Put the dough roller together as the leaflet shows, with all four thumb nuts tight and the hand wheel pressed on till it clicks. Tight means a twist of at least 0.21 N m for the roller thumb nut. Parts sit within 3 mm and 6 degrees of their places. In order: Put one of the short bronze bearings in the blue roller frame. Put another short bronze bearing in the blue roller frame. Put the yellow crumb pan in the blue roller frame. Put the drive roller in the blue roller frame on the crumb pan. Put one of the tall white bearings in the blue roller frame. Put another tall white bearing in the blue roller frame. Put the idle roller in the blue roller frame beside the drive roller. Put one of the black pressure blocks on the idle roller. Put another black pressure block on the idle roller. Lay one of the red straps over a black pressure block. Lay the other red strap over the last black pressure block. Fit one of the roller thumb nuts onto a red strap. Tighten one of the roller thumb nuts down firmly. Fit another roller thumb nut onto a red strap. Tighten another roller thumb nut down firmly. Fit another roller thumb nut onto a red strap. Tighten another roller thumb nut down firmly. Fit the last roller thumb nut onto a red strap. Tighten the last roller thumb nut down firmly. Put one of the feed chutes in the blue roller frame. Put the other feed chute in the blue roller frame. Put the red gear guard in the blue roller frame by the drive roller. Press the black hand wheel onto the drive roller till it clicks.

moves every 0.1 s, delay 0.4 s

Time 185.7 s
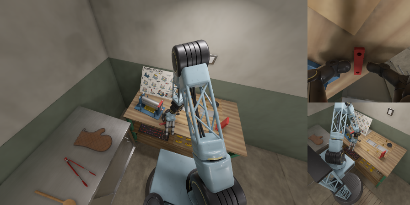C552 R527726366469594486527494404031t500472658i530625657m500526660r470622660e537551343 E517552

Rt500503500m500495500
Rt500504500m500495500
Rt500504500m500495500
Rt500504500m500499500
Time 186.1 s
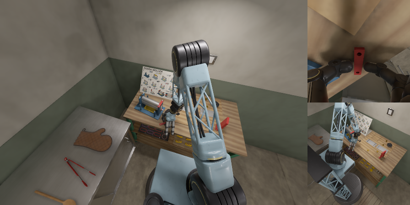C552 R527726366469594486527494404021t500476658i530625657m500520660r470621660e537551343 E517552

Rt500500499m500499500
Rt500501498i500498502m500496498r500503498
Rt500502498i500493506m500494497r500498501
Rr500495504
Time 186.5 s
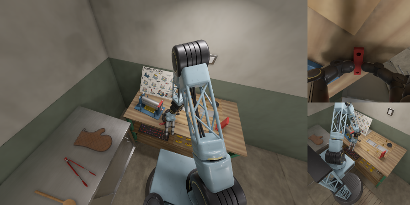C552 R527726366469594486527494404012t500479659i530625657m500515661r470621660e537551343 E517552

R501500500t500503498i500492506m500494497r500492506
R501498499i500492506r500492506
R501495499i500492506r500492506
R501493499i500492505r500492505
